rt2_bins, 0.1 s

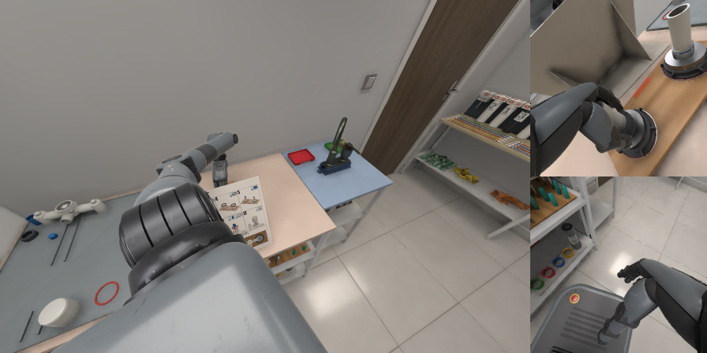R 190 -65 578, -37 37 -85, 90 -9 -43, 96, tips 17 -13 122, 29 106 123, 6 107 125, -18 107 121. L 256 654 906, 1 0 -100, 45 89 0, 46, tips 17 -14 123, 26 -76 124, 6 -77 124, -13 -42 58. Base. Head 54 46. Camera 97 65 1564, 41 56 -72, 81 -59 0

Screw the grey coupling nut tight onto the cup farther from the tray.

0 128 128 128 128 128 128 0 128 128 128 128 128 128 128 128 128 128 128 128 128 128 128 128 128 166 118 128 129 128 128 126 128 128 126 128 128 128 128 128 128 128 128 128
